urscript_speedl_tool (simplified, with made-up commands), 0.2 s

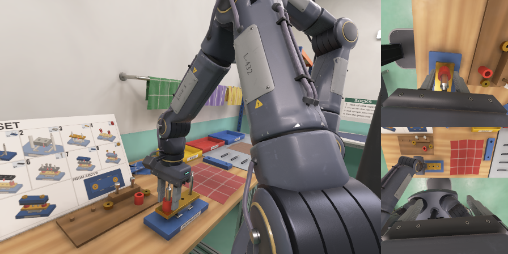R 136 -79 586, 0 100 0, 53 0 85, 110. L -35 329 512, 0 100 0, -80 0 61, 44. Base. Camera 406, 2 20 98, 100 -9 0

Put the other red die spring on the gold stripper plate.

right: speedl(in_tool([0.000, 0.000, 0.000, 0.00, 0.00, 0.00]), a=5)
right: rq_move(0)
left: speedl(in_tool([0.001, 0.002, -0.067, 0.00, 0.00, 0.00]), a=5)
left: rq_move(153)
set_base([0.000, 0.000, 0.00])
